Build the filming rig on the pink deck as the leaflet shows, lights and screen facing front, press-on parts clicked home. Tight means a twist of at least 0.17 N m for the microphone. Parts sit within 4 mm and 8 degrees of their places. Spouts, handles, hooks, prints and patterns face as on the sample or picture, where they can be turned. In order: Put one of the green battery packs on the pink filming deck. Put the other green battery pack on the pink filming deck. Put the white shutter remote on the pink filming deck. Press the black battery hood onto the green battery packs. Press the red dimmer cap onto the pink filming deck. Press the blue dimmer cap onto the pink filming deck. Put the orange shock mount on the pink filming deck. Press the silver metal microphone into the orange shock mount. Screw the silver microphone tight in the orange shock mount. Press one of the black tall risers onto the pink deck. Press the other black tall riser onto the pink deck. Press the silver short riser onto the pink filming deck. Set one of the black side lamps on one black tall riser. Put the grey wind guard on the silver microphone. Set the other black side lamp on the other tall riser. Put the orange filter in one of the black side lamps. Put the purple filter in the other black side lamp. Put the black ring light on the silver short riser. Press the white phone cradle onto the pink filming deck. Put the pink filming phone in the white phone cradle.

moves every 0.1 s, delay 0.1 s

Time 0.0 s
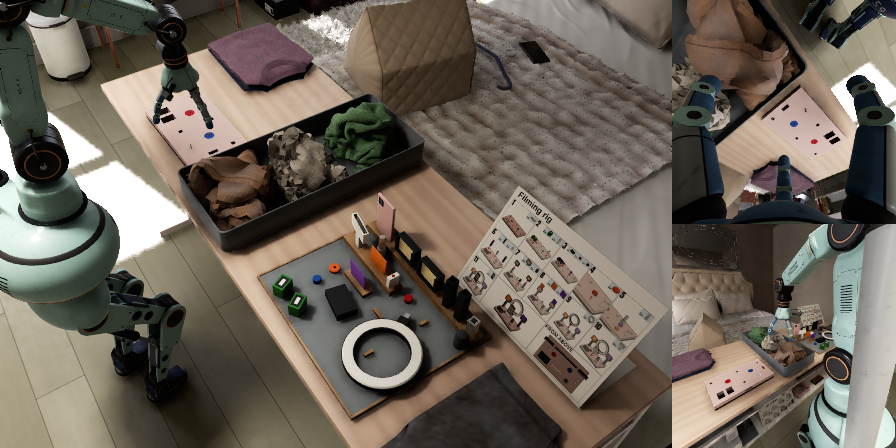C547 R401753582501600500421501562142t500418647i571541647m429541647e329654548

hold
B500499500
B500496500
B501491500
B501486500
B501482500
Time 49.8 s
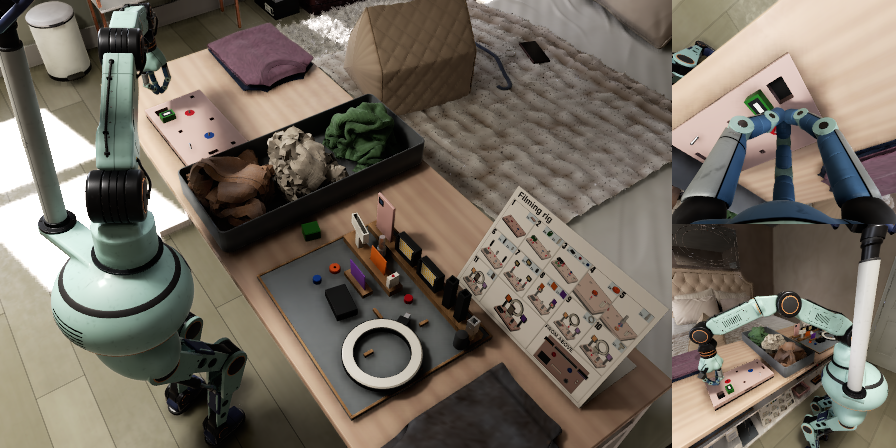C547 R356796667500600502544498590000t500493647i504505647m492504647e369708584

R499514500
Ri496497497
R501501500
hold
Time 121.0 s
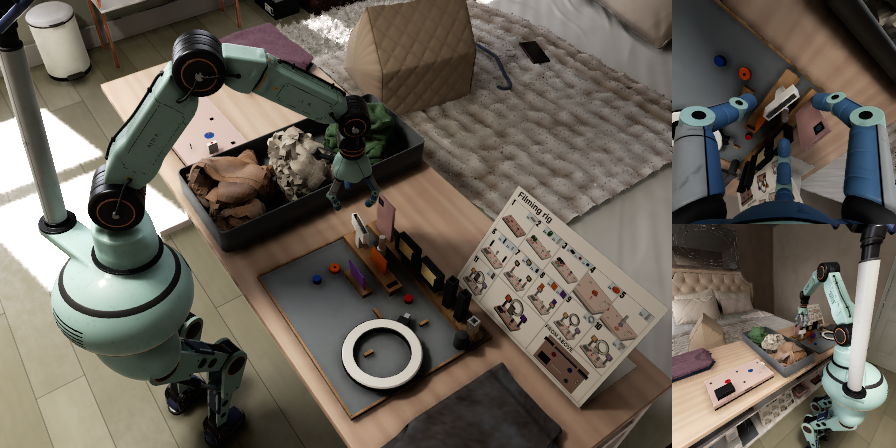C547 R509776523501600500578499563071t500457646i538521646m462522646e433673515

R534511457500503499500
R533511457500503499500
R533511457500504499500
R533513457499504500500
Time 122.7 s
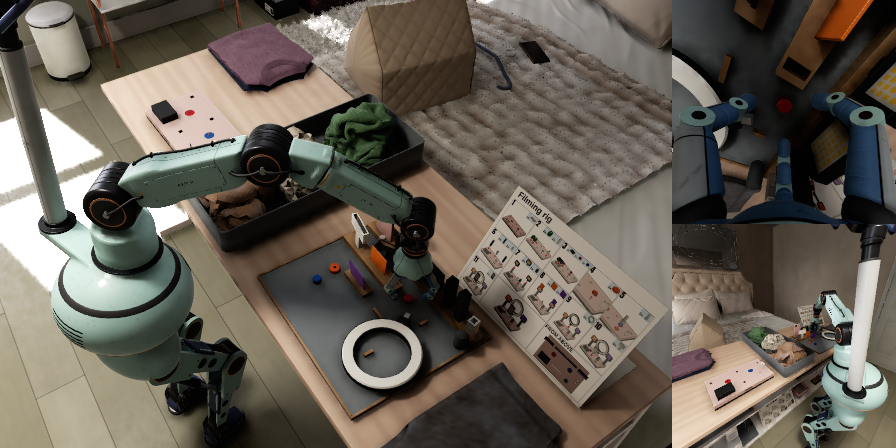C547 R542809479500600500585500553071t500457646i538521646m462522646e464712493

R501504500
R501505500t500511500i490494500m510494500
R500505500t500511500i490494500m510494500
R500505500t500501500i498499500m502499500
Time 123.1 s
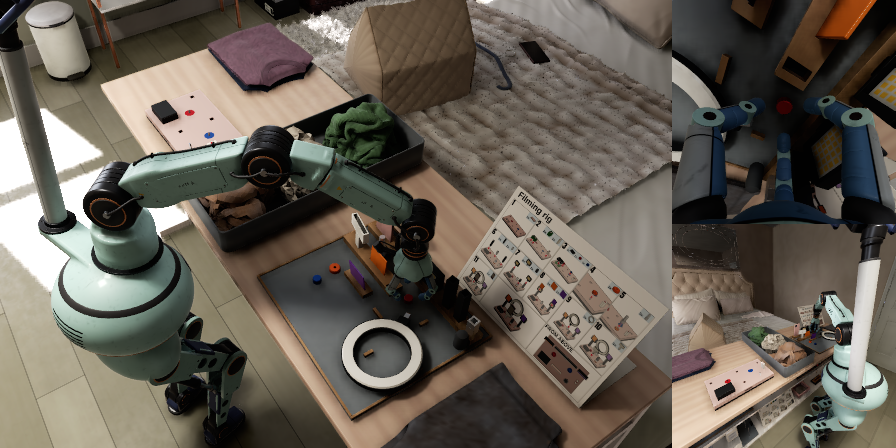C547 R543810479500600500585500553048t500468646i528516646m472516646e464713493

R501504500t500506498i492495497m509495497
R501504500t500504500i496498500m504498500
R500505500t500503501i497498501m503499501
R500505500t500502502i499500502m501500502
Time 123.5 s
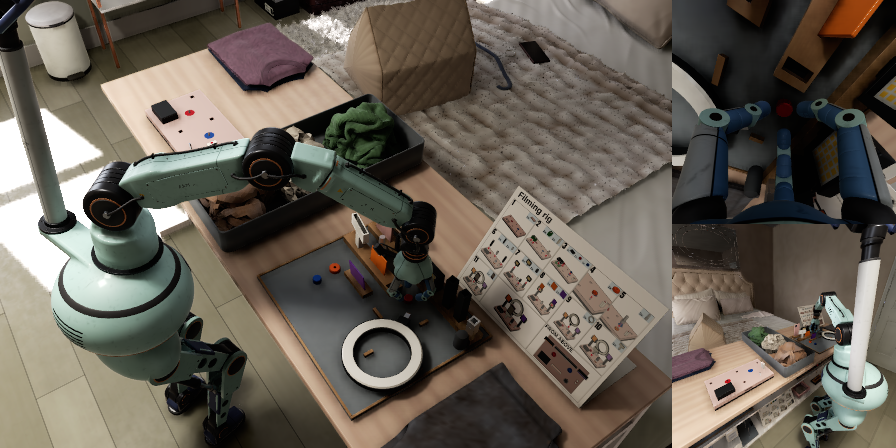C547 R543812479500600500585500553033t500475646i522512645m479512645e465714493

R500505500t500504499i494497498m506497498
R500505500t500501500i499500500m501499500
R500505500
R500505500i502501501
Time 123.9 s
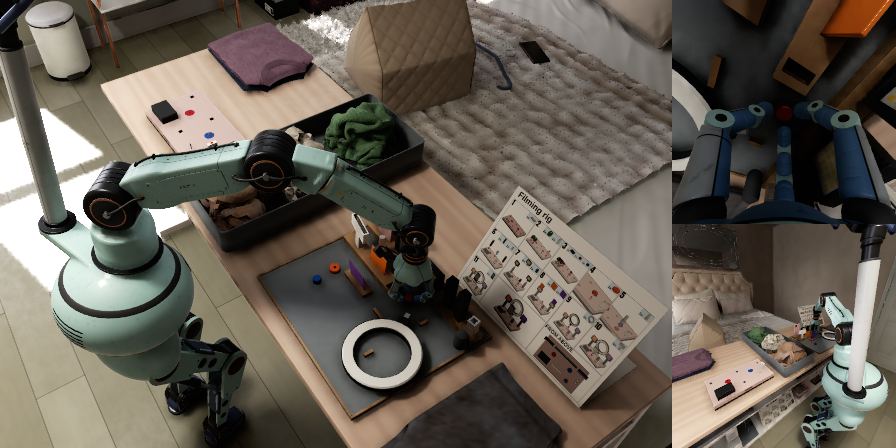C547 R543815479500600500585500553028t500477646i519511646m482511646e465716493

R500504500
R500504500
R500504500
R500503500
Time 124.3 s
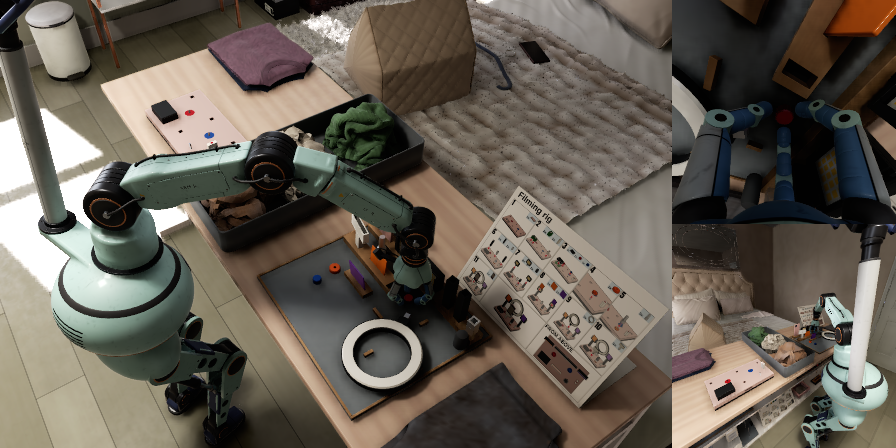C547 R543816479500600500585500553031t500476647i520512646m480511646e465717493

hold
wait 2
Rt500505500i496498500m504498500
hold
Rt500505500i496498500m504498500
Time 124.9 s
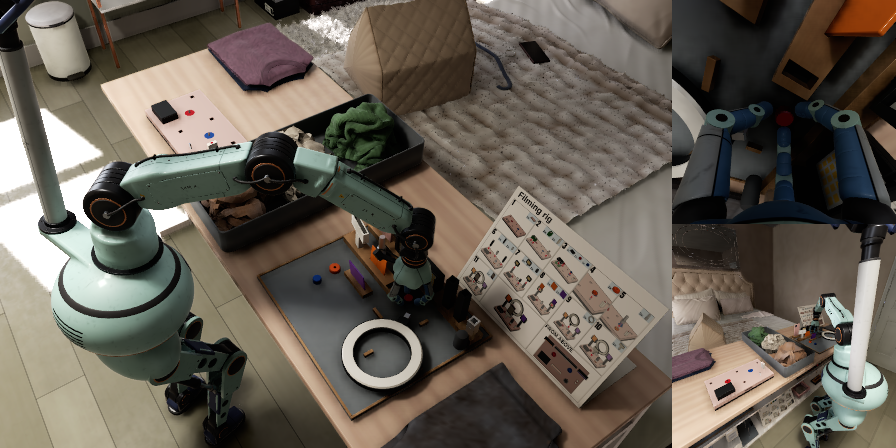C547 R543817479500600500585500553028t500478647i519511646m481511647e465717493

Rt500505500i496497500m504497500
Rt500505500i496497500m504497500
Rt500505500m504497500
Rt500505497i493496496m507496496
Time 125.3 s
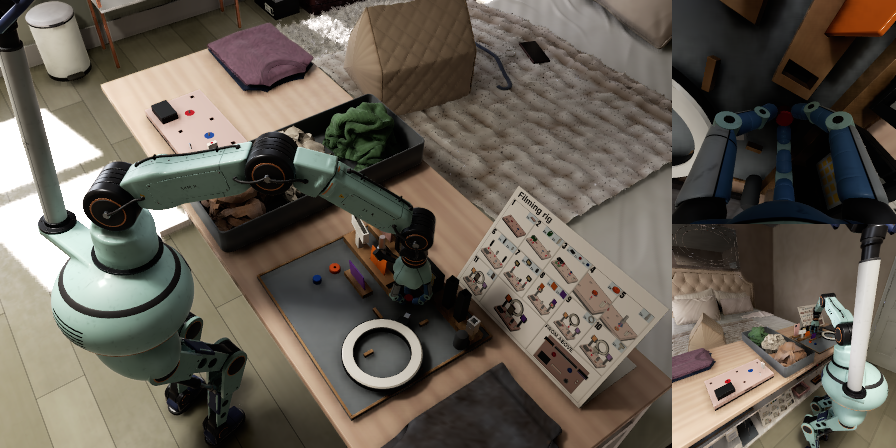C547 R543817479500600500585500553019t500483648i516509647m485509647e465717493

Rt500511494i486492492m515492491
Rt500516491i480488487m521488486
Ri481489488m519489488
R500494501
R499484501
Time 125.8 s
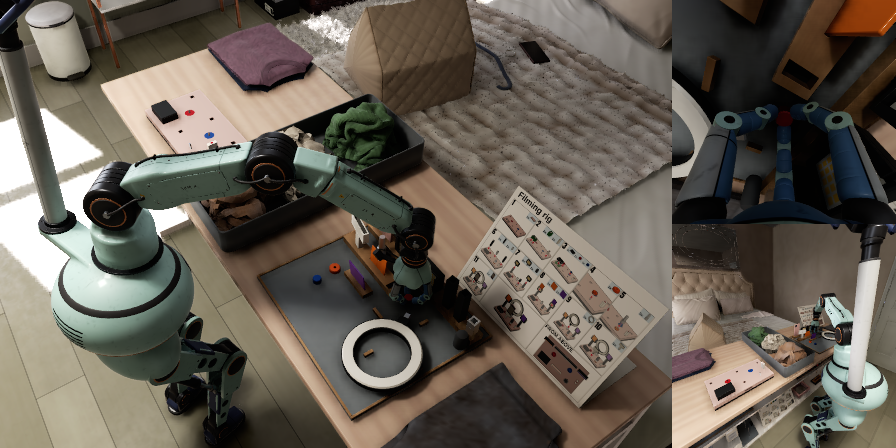C547 R543817479500600500585500553016t500484646i515508646m486508646e465717493

R498471503
R495460506500499500500
R489454513500498500500
R483456522500496501500
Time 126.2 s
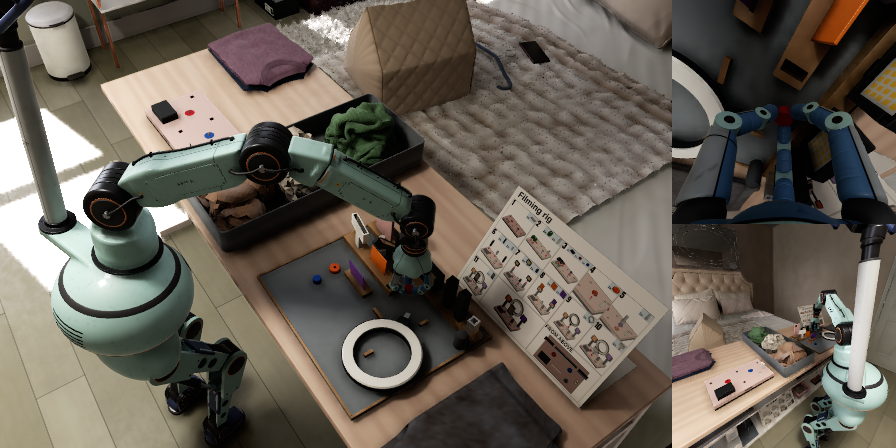C547 R542805480501600500584499554016t500484646i515508646m486508646e463709494

R477462530500494501500
R473471535500493500500
R469479539500492500500
R468485541500491501500
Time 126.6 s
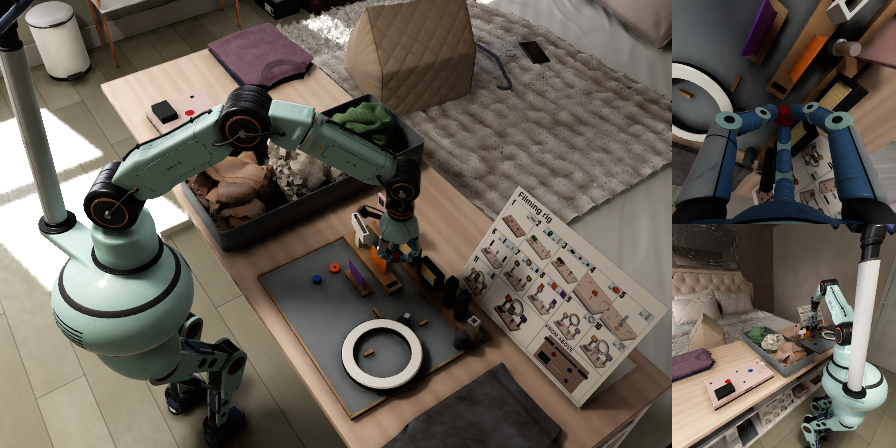C547 R532789493501600500580499560016t500484646i514508646m486508646e453692501

R468487542501491501500
R467488542501492501500
R467488541500492500500
R467488542500491500500
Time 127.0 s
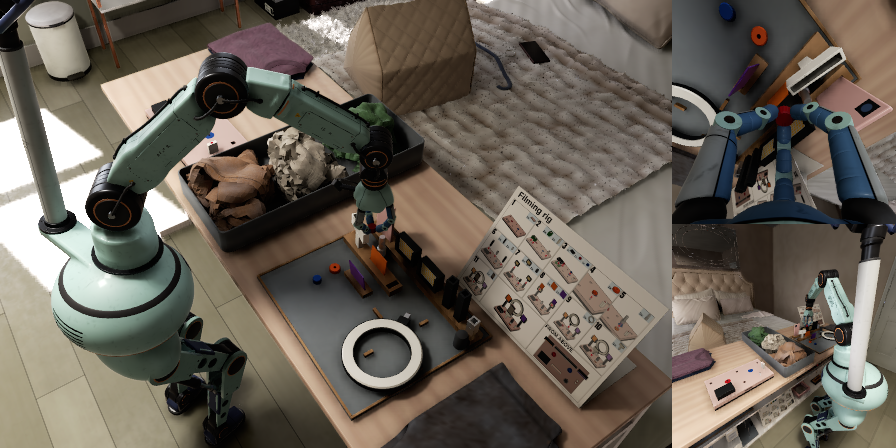C547 R518783511501600500571499570016t500484646i514508646m486508646e441680510

R468489542500492501500
R468489542500492501500
R468489542501492501500
R467488543501491501500
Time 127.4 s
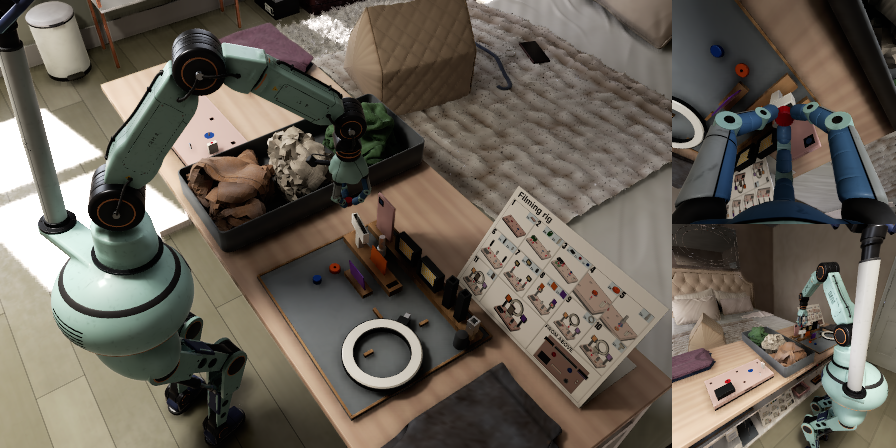C547 R504778529501600500562500579016t500484646i514508646m486508646e430672517

R467489542500491500500
R466490542500491500500
R466490542501492501500
R466492541501492501500
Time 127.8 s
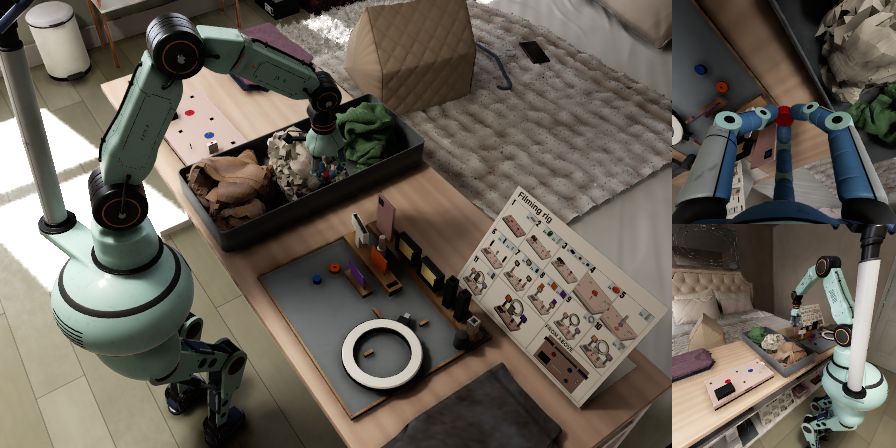C547 R489773548502600500551499586016t500484646i514508646m486508646e419666522

R466494541500491500500
R465494542500491500500
R464495541501492501500
R464496541501491501500
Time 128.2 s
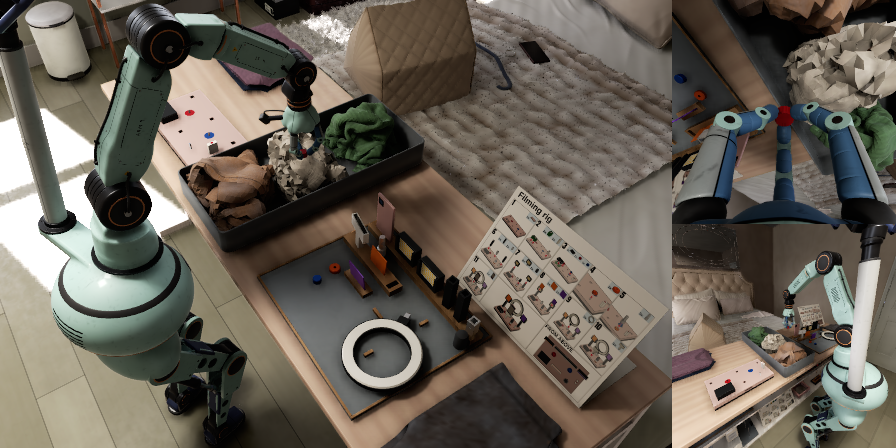C547 R475770566502600500539499592016t500484646i514508646m486508646e411664526

R464498540500491501500
R464500541500492500500
R463501541501491500500
R463501540501491501500
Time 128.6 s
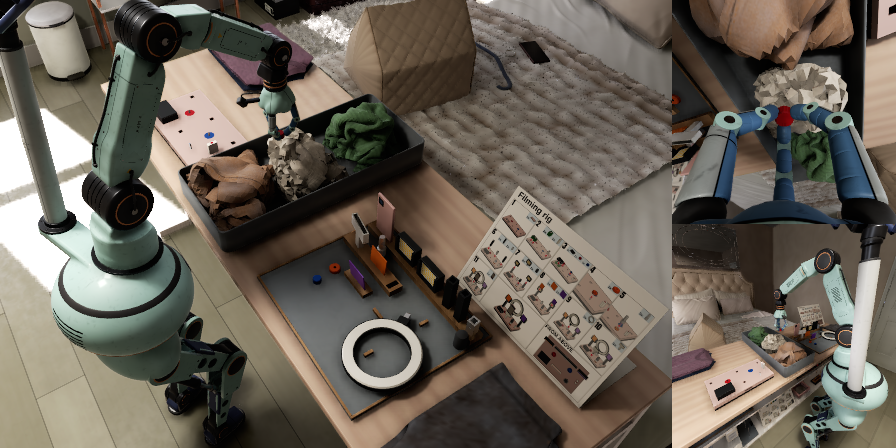C547 R459769584502600500527500596016t500484646i514508646m486508646e405663530

R462503540501491501500
R463504539501492500500
R463505538500492500500
R462506538500491501500
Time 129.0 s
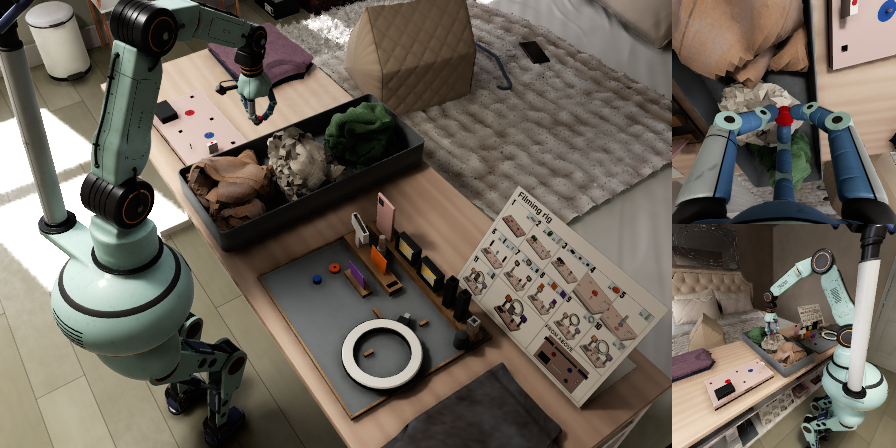C547 R443770601502600501514499599016t500484646i514508646m486508646e402665537

R462507538501491501500
R462508538501491500500
R461508538501491500500i481491489
R461508538501492501500
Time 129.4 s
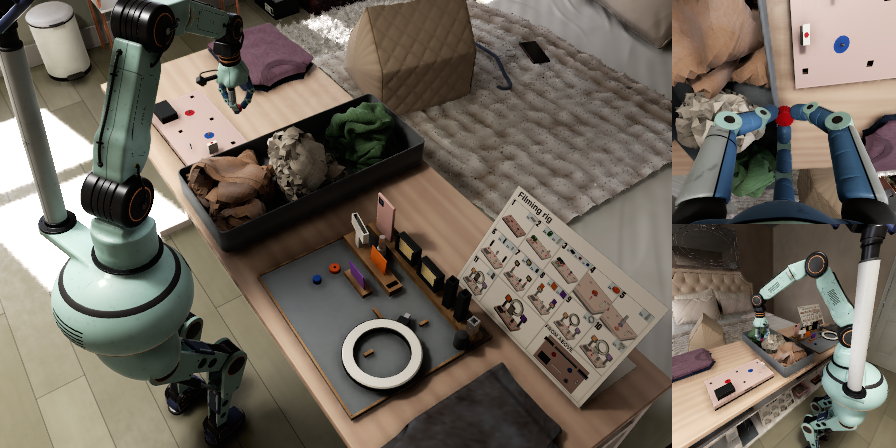C547 R426773618502600501501499600016t500484646i514508646m486508646e399669547

R462508538500492501500
R462508538500491500500
R462508538501491500500
R462508538501491500500
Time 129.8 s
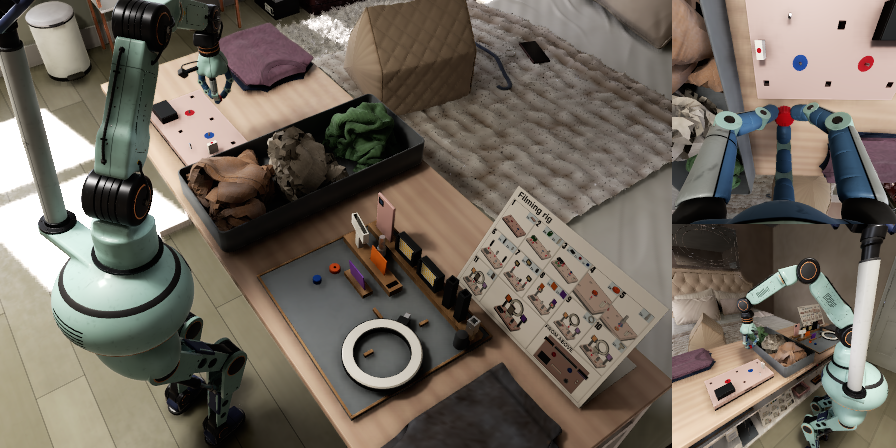C547 R409777635501600500488500599016t500484646i514509646m486508646e394676558

R461509538501491500500
R462511537501492501500
R464518535501492501500
R468527532501493500500
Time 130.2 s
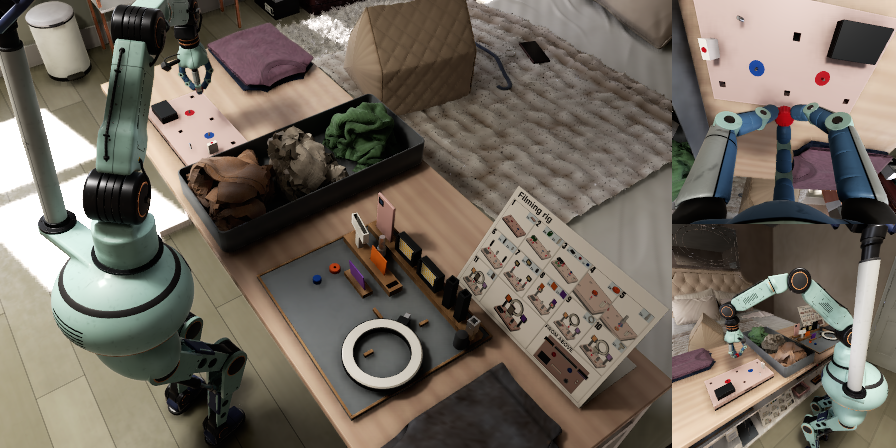C547 R392781651501600501475499597016t500484646i514509646m486508646e387687570

R474535526500494500500
R482543519501496500500i482489489m519490489
R489543511501497500500
R496533505
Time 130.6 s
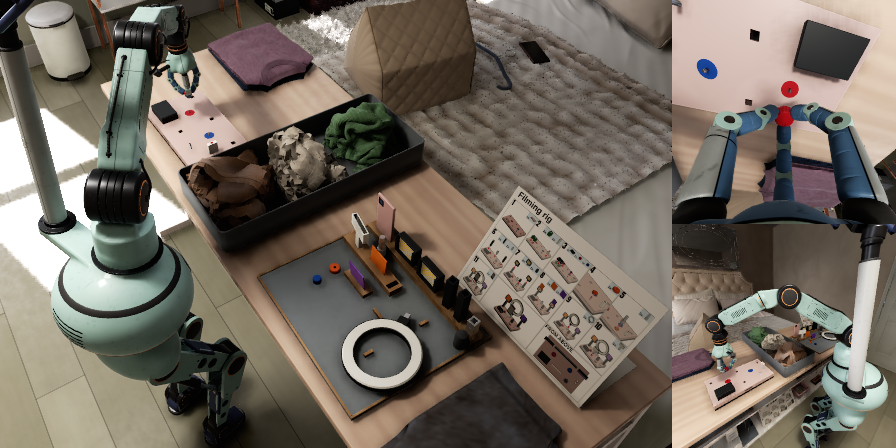C547 R381795663501600501467500594016t500484646i514509646m486508646e381703581

R499521501
hold
R500502500
hold
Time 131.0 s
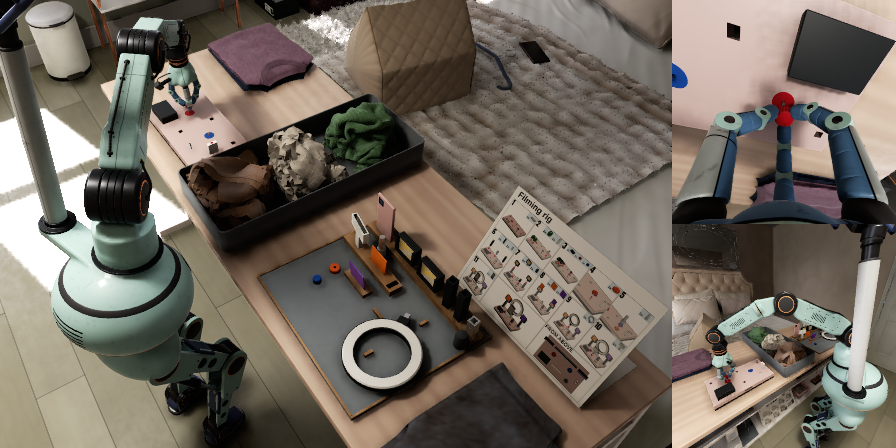C547 R379805664501600501465499594016t500484646i514508646m486508646e380708584

hold
hold
R501501499500500501500
R500503498499500502500
R500504497498500503500
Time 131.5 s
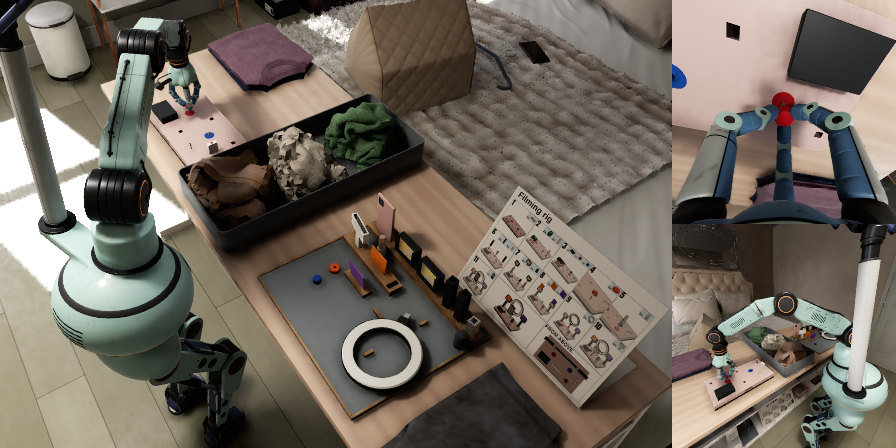C547 R380806664500600501465499594016t500484646i514508646m486508646e381708584

R499504497
R500505498499500501500
R500505499
R500506500
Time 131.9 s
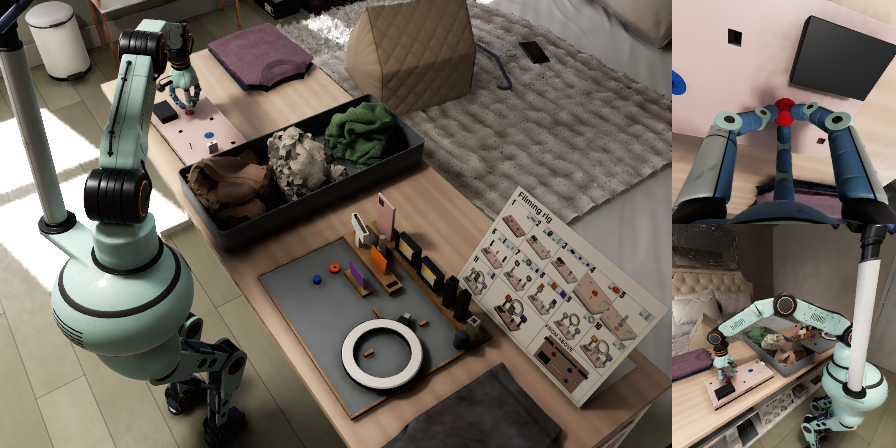C547 R379808663498600499465500594016t500484646i514508646m486508646e381709584

R500506500
R500506500
R500506500
R500506500
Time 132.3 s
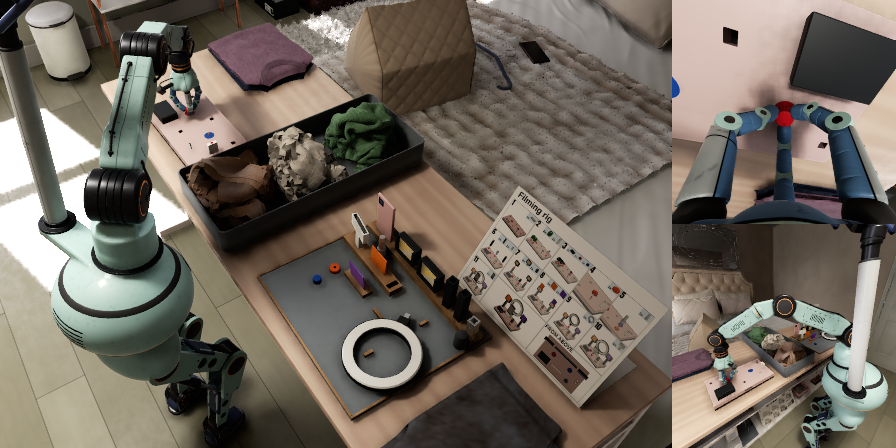C547 R379810663498600499465500594016t500484646i514508646m486508646e381711585

R500505499
R500500500
hold
hold
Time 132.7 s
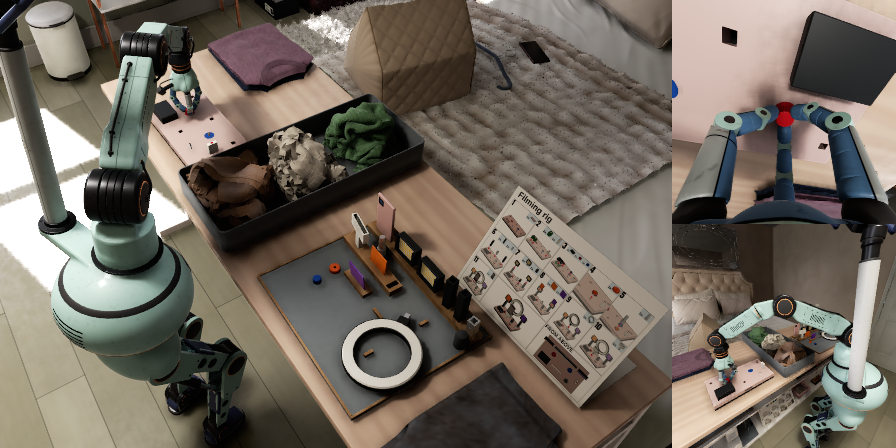C547 R379810663498600499465500594016t500485646i515509646m486508646e381711585

hold
hold
hold
R500505499t500524486i470484478m529483478
R500511499t500534475i460478461m539477461
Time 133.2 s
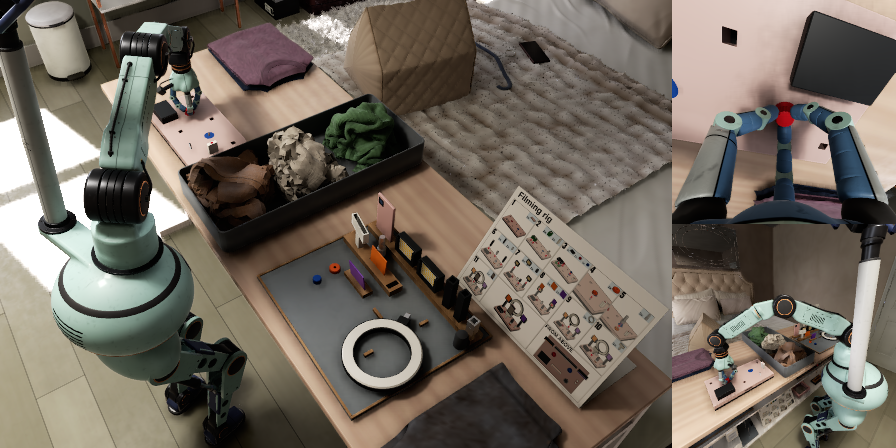C547 R379811663498600499465500594016t500485646i515509646m486508646e381711585

R500515500t500534474i460477460m539476460
R500518500m539477460
Rm539477461
R500515500t500533476
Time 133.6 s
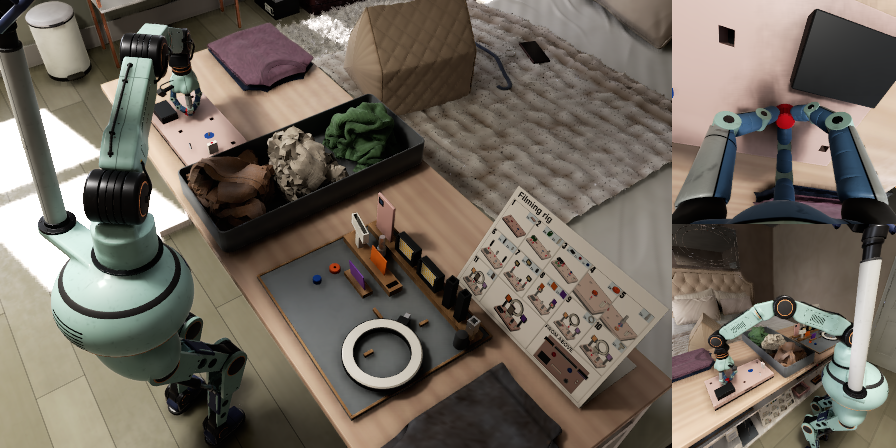C547 R379812663498600500465499594014t500486644i514509645m487508644e381712586

R500507500
R500499500
R500498500
hold
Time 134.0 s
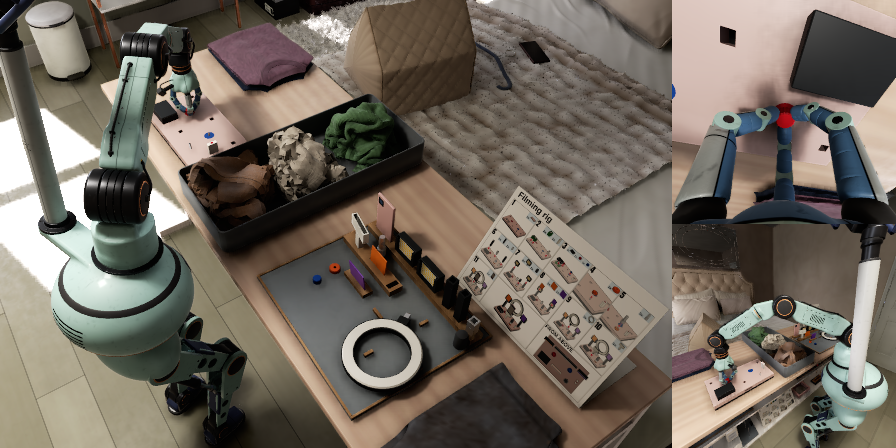C547 R379811663498600499465500594015t500486645i514509645m487508645e381712585

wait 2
Rt500526483i468481473m532481473
Rt500510495i487492493m513493493
Rt500499500i501500500m499500500
Rt500497500i502501500m498501500
Rt500496500i503502500m497502500
hold
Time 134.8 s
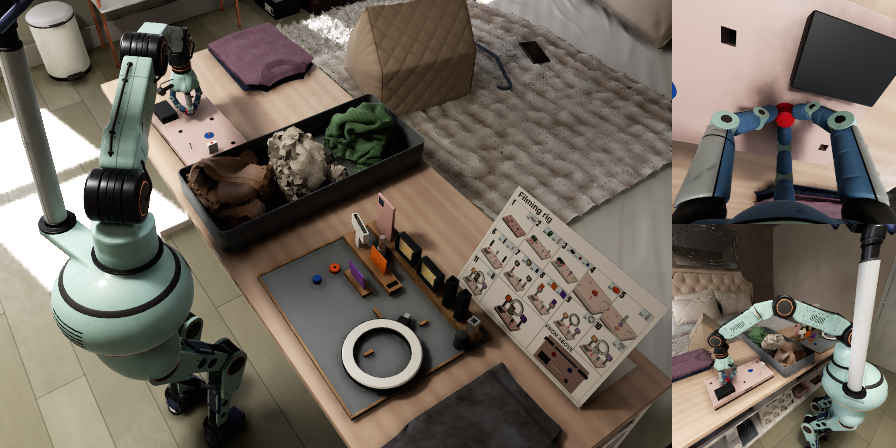C547 R379811663498600499465500594021t500483645i516510646m484510645e381711585

hold
Rt500498500m498501500
R500498500t500497501i502501501m497501501
R500490500t500497501
R501479499t500497501i502501501
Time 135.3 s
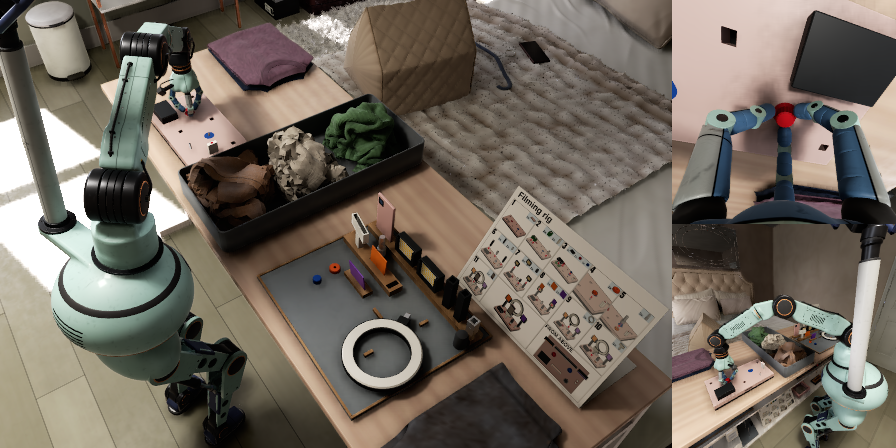C547 R379811663498600499465500594026t500479645i518511646m482511645e381711585

R504466495m498501501
R509456490i501500500
R517457480i501500500
R524465471
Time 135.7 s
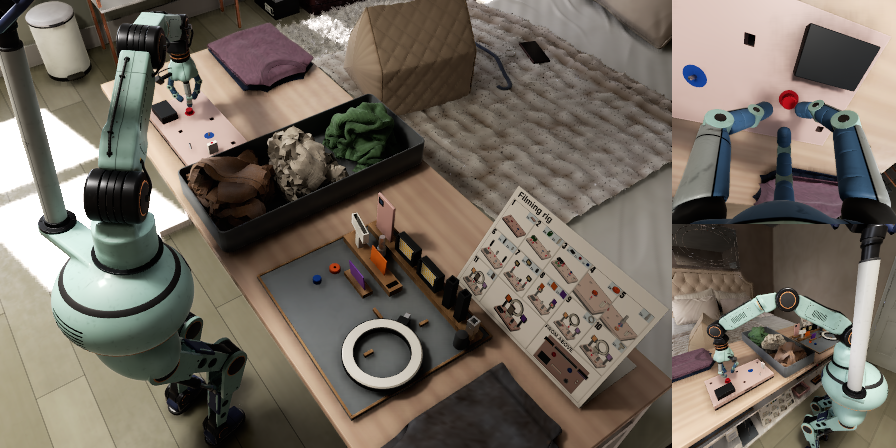C547 R381797661498600499465500594031t500477646i520512647m480512647e382702581

R530475465
R533482461
R534486459500501500500
R534487459
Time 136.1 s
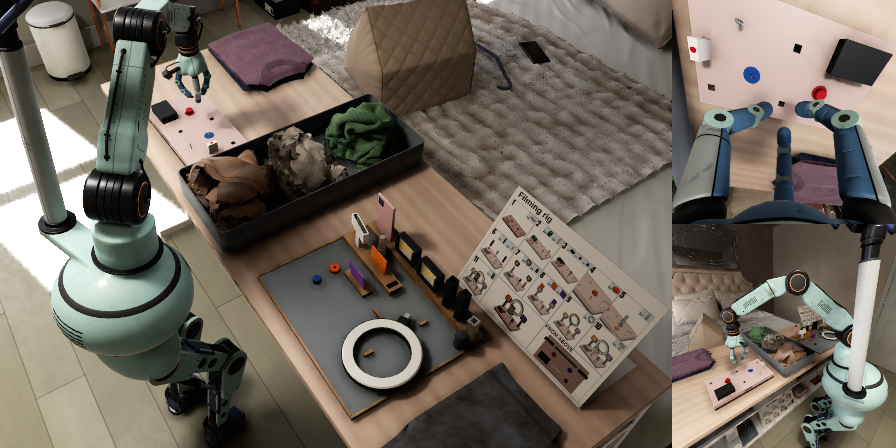C547 R393785646498600500465499594031t500476646i520512647m479512647e389685568

R534487460
R534488460
R534488459499501499500
R534488459
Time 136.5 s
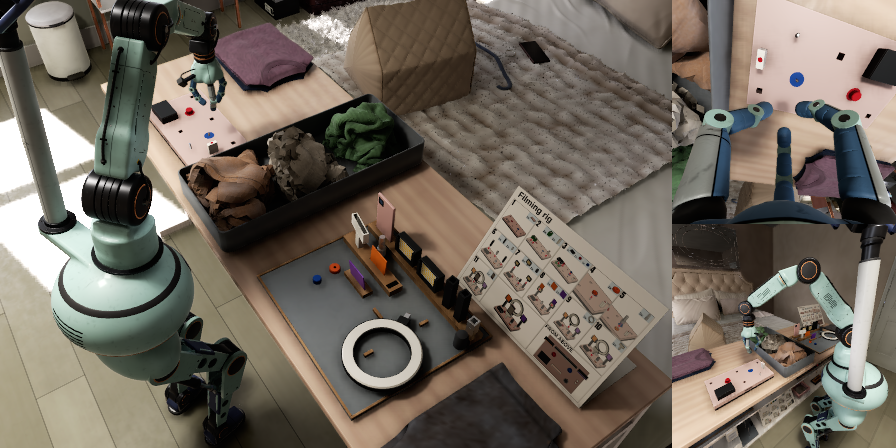C547 R408780629497600501466499594031t500476646i520512647m479512647e394674555

R534488459
R533490458
R533492457
R532493456
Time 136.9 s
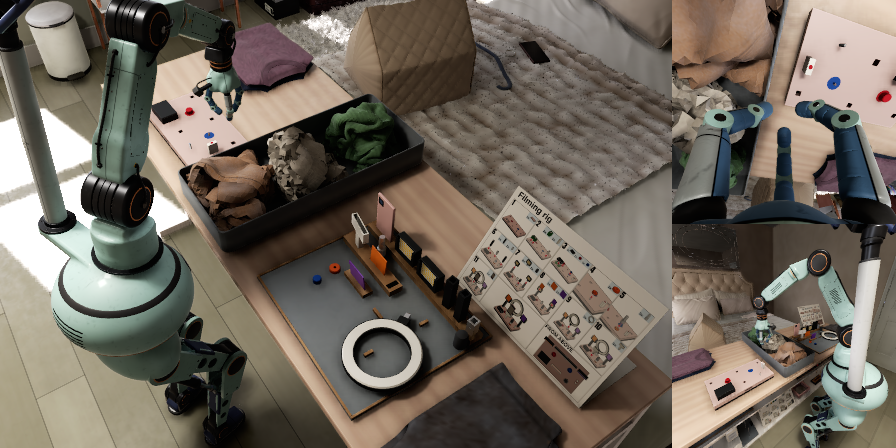C547 R423775610498600500467499594031t500476646i520512647m479512647e397666542

R532494456500501499500
R531496456
R530497455
R530499455
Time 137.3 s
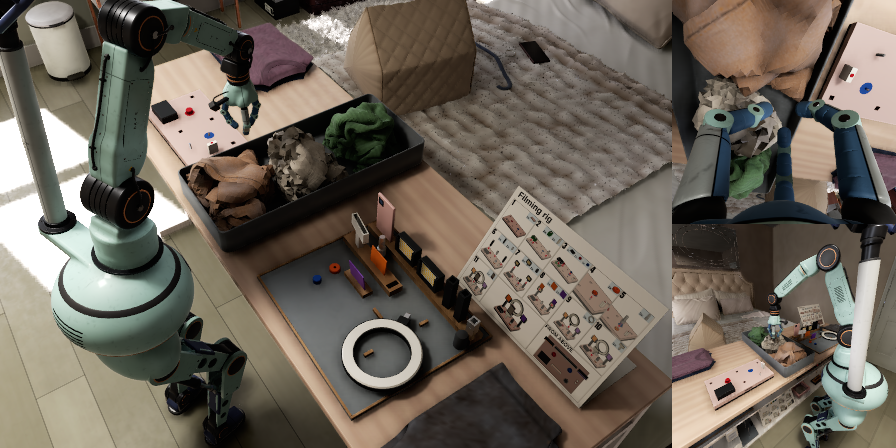C547 R436772591498600501468499595031t500476646i520512647m479512647e398661530

R529501454499501499500
R528502454
R528503453
R527505453
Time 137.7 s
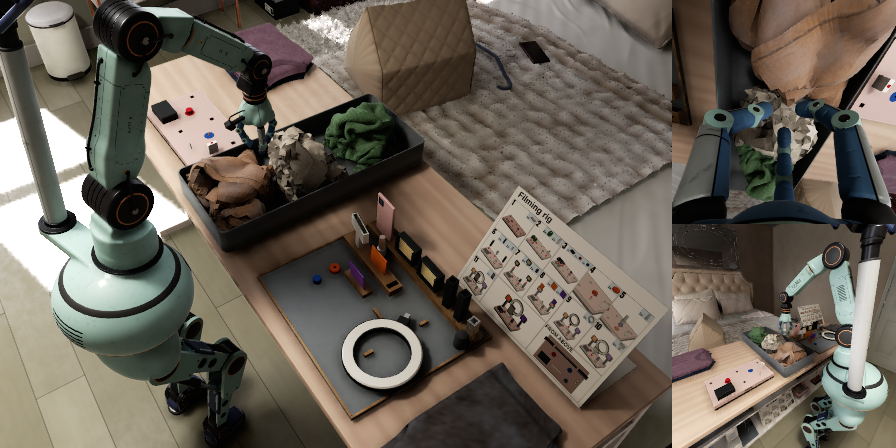C547 R449773571499600501468499595031t500476646i520512647m479512647e399659523

R526507453
R525508453500501499500
R525510453
R525511453
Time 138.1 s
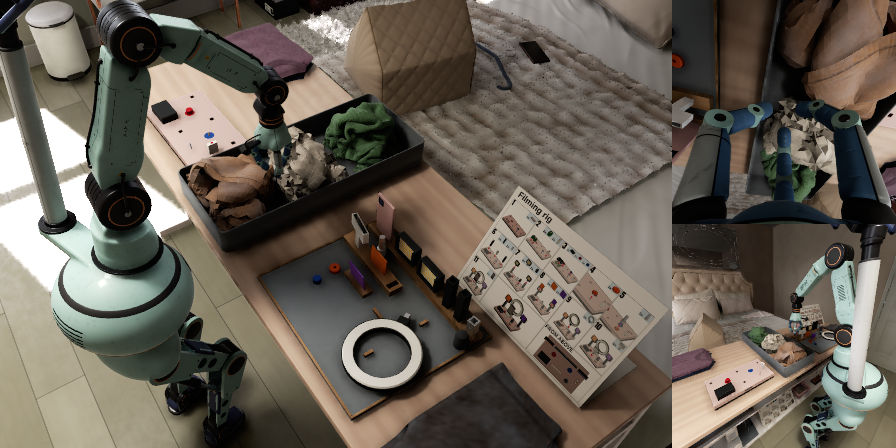C547 R460775550499600501469499595031t500476646i520512647m479512647e401658518

R524512452
R524512452499501499500
R523512452
R524512451
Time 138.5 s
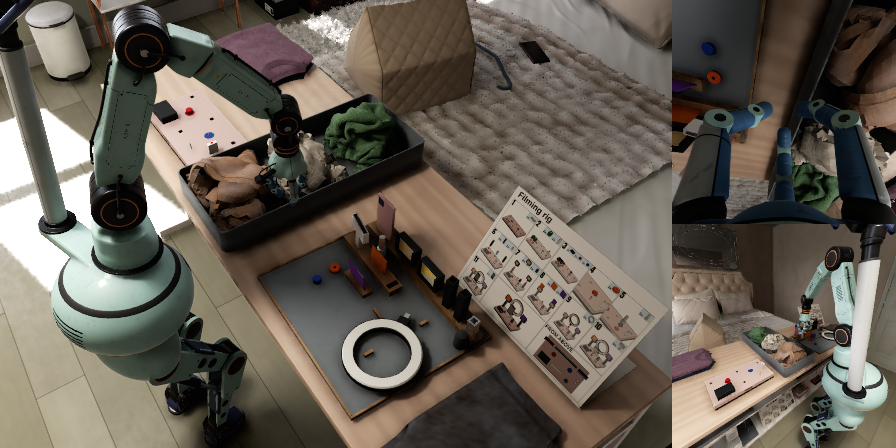C547 R470780529499600501470499595031t500476646i520512647m479512647e407659515

R524515453499500499500
R523518454
R521526458499501499500
R519535465
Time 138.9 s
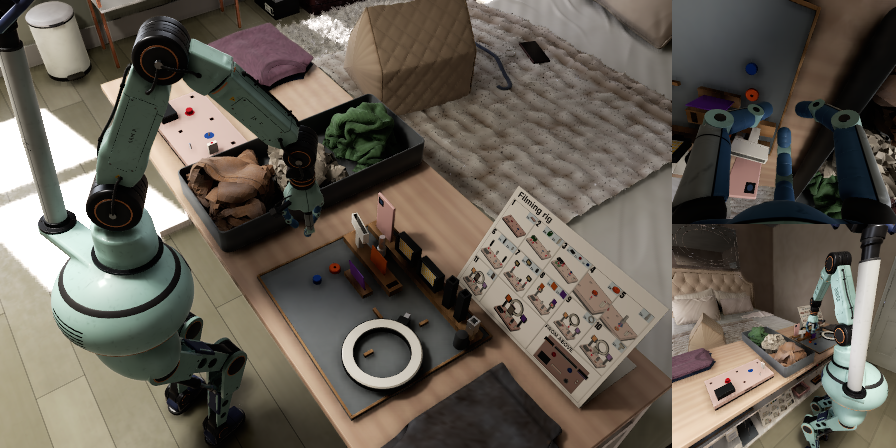C547 R480786508500600501470499595031t500476646i520512647m479512647e418663510

R514543474
R510545483
R505538491
R501527497
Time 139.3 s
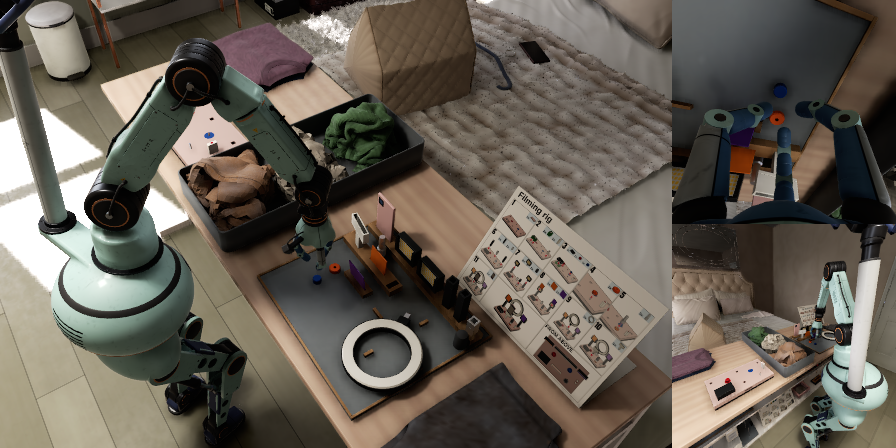C547 R486805496500600501471499596031t500476646i520512647m479512647e436674505

R500515500500500499500
hold
hold
hold
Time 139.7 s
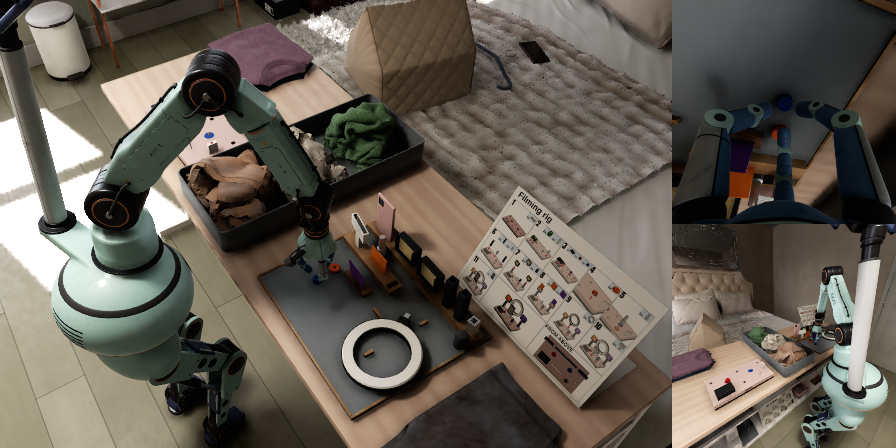C547 R487811496501600501471500596031t500476646i520512647m479512647e438676505

R500500500
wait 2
R498507499
R497513498500501500500
R498516499
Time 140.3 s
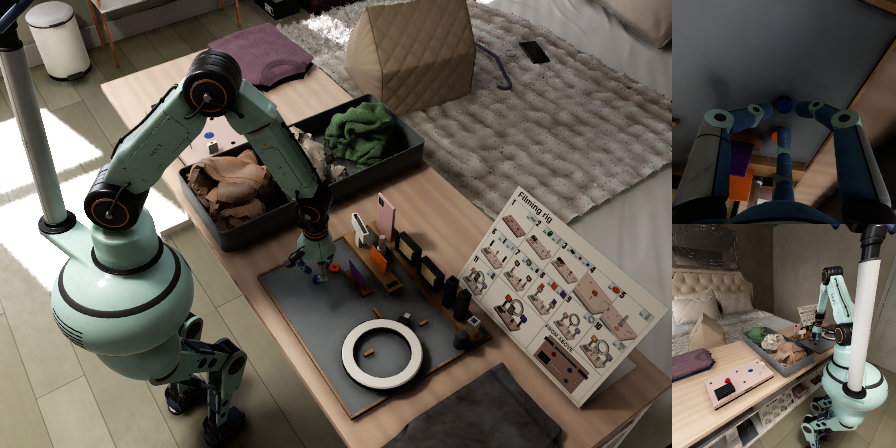C547 R486813495501600501471500596031t500476646i520512647m479512647e439677505

R499515499
R499510500
hold
R500500500
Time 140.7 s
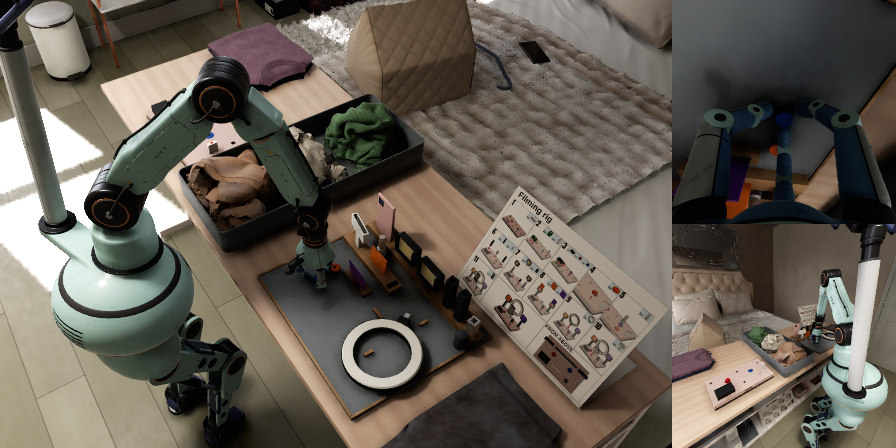C547 R485818495501600501471500596031t500476646i520512647m479512647e443680505

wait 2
Rt500504501i496497500m505497500
hold
Rt500504500i496498500
Rt500506500i495498500m505497500
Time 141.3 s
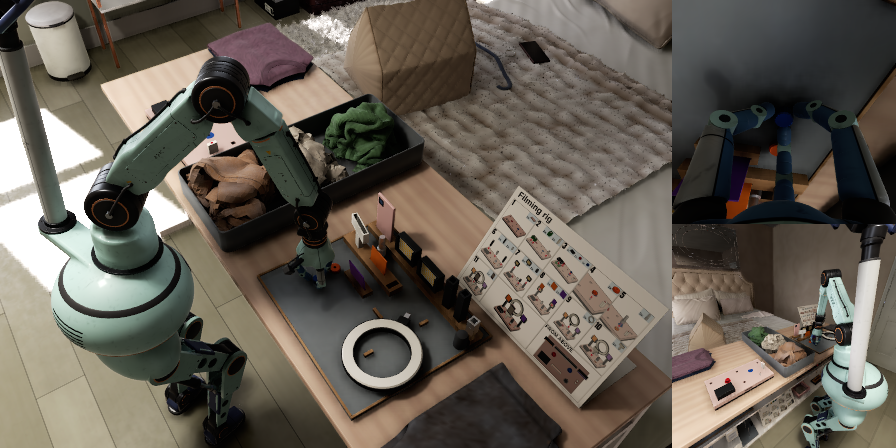C547 R486818495501600501471500596024t500480647i518510647m483510647e443680505

Rt500506500i495498500m505497500
Rt500503500i495497500m505497500
Rt500504498i495497497m506496497
Rt500510494i487492492m513492491
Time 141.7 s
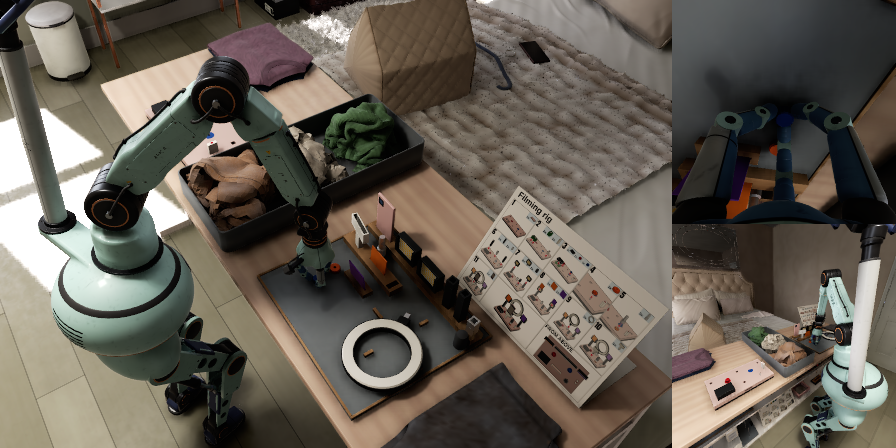C547 R486818495501600501471500596019t500482648i515509648m485509648e442680505

Rt500516491i481488487m520488486
Rt500517491i480489487m520488486
R500494500t500516492m519489488
R500484500
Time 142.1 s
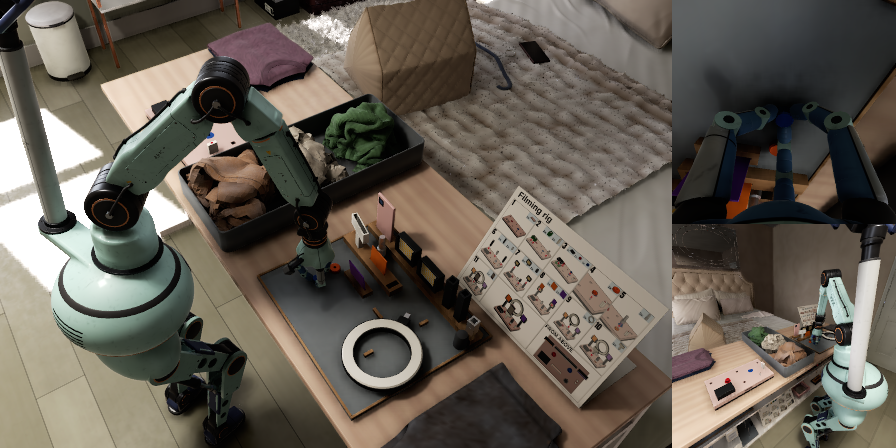C547 R485818495501600501471500596016t500484646i515508646m487508646e443680505

R500470502
R499457504
R496450509500499500500
R493449517500497501500
